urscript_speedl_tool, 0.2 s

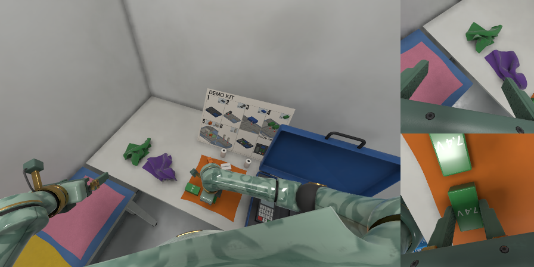R 43 719 218, 1 100 1, 40 -1 91, 36. L -358 472 190, -13 74 65, 98 1 19, 110. Base. Head -12 52. Camera 749, 0 78 62, 100 0 0

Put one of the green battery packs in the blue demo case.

speedl(in_tool([-0.003, 0.004, -0.101, 0.00, 0.00, 0.00]), a=5) # right
rq_move(182) # right
speedl(in_tool([0.000, 0.000, 0.000, 0.00, 0.00, 0.00]), a=5) # left
rq_move(0) # left
set_base([0.000, 0.000, 0.00])
set_head([0.00, 0.00])
